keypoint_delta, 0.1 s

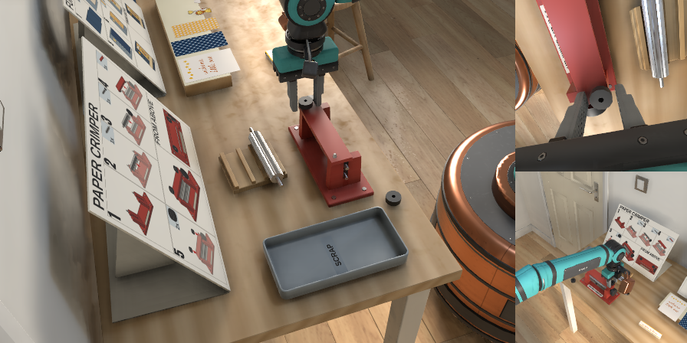R 43 665 822, -1 100 -1, -97 -1 -26, 37. Camera 765, -5 72 69, 100 7 0

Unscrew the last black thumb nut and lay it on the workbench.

R500500500495500468505501532
